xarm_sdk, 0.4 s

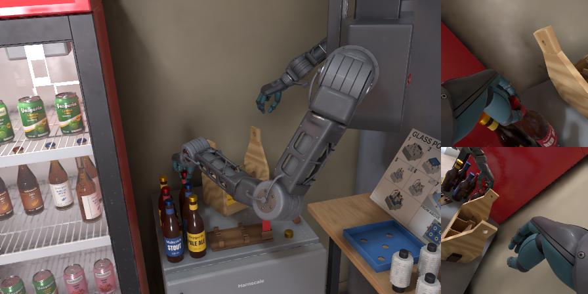R 424 -351 342, 29 -7 -95, 78 60 19, 15, tips 15 32 124, 24 62 126, 6 62 125, -10 40 66. L 595 67 206, 22 -16 -96, -77 57 -27, 18, tips 15 -30 124, 23 -63 125, 6 -62 125, -10 -41 60. Base. Camera -74 1145 843, 40 -83 -39, -91 -41 -6
right.set_servo_cartesian([423.6, -350.9, 342.0, 168.6, 13.5, 125.0])
right.set_gripper_position(133)
right.move_thumb(14.6, 31.7, 123.8)
right.move_index(23.6, 61.5, 125.5)
right.move_middle(6.2, 62.0, 125.2)
right.move_ring(-10.0, 40.3, 65.8)
left.set_servo_cartesian([594.6, 66.7, 205.9, -164.1, 0.0, -126.6])
left.set_gripper_position(155)
left.move_thumb(15.4, -29.7, 124.3)
left.move_index(23.2, -62.8, 124.9)
left.move_middle(6.1, -61.7, 125.4)
left.move_ring(-9.7, -40.6, 60.4)
base.move(0.0, 0.0, 0.0)

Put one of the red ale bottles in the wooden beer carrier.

right.set_servo_cartesian([423.8, -350.6, 342.1, 168.6, 13.5, 125.0])
right.set_gripper_position(139)
right.move_thumb(14.5, 32.2, 123.9)
right.move_middle(6.2, 62.7, 125.4)
right.move_ring(-10.0, 40.8, 65.4)
left.set_servo_cartesian([596.5, 65.7, 254.4, -163.8, 0.0, -126.6])
left.set_gripper_position(24)
left.move_thumb(17.2, -49.1, 118.2)
left.move_index(21.8, -53.7, 122.1)
left.move_middle(5.8, -51.6, 121.3)
left.move_ring(-9.8, -41.1, 57.7)
